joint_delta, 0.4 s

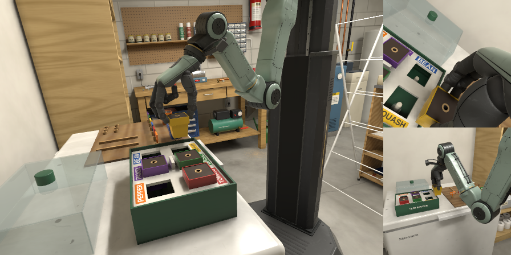R joints 5 9 130 -14 -104 15, 551 -73 150, 0 0 -100, 89 -46 0, 51, tips 20 20 148, 31 90 150, 8 90 150, -14 51 69. Torso joints 678. Base. Camera 915 393 297, -63 -71 -30, -73 68 -8

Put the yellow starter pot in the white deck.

R434525440466523556485t501507499i499496499m500497499r500500500 B500500500
